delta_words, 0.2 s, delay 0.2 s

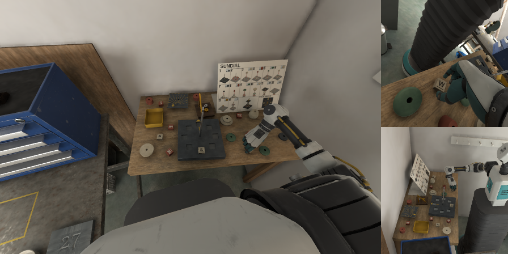R 319 648 307, 0 100 0, -77 0 -64, 27, tips 15 18 124, 15 76 125, 7 43 74, -10 40 66, -21 39 60. Base. Camera 679, 0 82 57, 100 0 0

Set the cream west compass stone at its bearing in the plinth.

R down 10 tipaway 0 close 1t500499500i500500500m500500500r500500499l500500499
